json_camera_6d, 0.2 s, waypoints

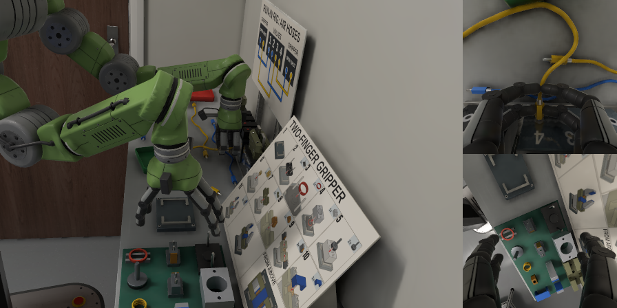R -97 123 797, 2 83 56, 98 10 -18, 126, tips 18 -74 147, 18 74 147, -18 74 147, -18 -74 147. L -17 -6 1259, -10 87 49, -18 -50 85, 0, tips 18 8 130, 18 -6 130, -18 -12 129, -18 12 129. Base. Camera 642, 10 -87 -49
{"right": {"position": [-0.097, 0.123, 0.797], "rotation": [0.201, -0.556, 0.807, 0.979, 0.097, -0.177], "gripper": 0.126, "thumb": [0.018, -0.074, 0.147], "index": [0.018, 0.074, 0.147], "middle": [-0.018, 0.074, 0.147], "ring": [-0.018, -0.074, 0.147]}, "left": {"position": [-0.017, -0.006, 1.259], "rotation": [-0.979, 0.007, -0.202, -0.178, -0.500, 0.848], "gripper": 0.000, "thumb": [0.018, 0.008, 0.130], "index": [0.018, -0.006, 0.130], "middle": [-0.018, -0.012, 0.129], "ring": [-0.018, 0.012, 0.129]}, "base": [0.000, 0.000, 0.000]}

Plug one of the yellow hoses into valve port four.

{"right": {"position": [-0.097, 0.123, 0.798], "rotation": [0.201, -0.555, 0.807, 0.979, 0.097, -0.177], "gripper": 0.126, "thumb": [0.018, -0.074, 0.147], "index": [0.018, 0.074, 0.147], "middle": [-0.018, 0.074, 0.147], "ring": [-0.018, -0.074, 0.147]}, "left": {"position": [-0.012, -0.006, 1.260], "rotation": [-0.980, 0.009, -0.201, -0.178, -0.500, 0.848], "gripper": 0.000, "thumb": [0.018, -0.010, 0.116], "index": [0.018, 0.022, 0.106], "middle": [-0.018, 0.015, 0.109], "ring": [-0.018, -0.015, 0.109]}, "base": [0.000, 0.000, 0.000]}
